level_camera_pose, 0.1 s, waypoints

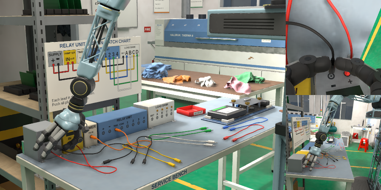R -331 521 1423, -36 93 5, -68 -23 -70, 4, tips 0 -16 158, 30 94 177, 0 12 161, -30 94 176. Base. Camera 571, 0 21 98, 100 1 0
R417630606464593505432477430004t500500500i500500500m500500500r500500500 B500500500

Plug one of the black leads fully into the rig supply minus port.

R416631607464593505432477430000t500507496i500499500m500491495r500501500
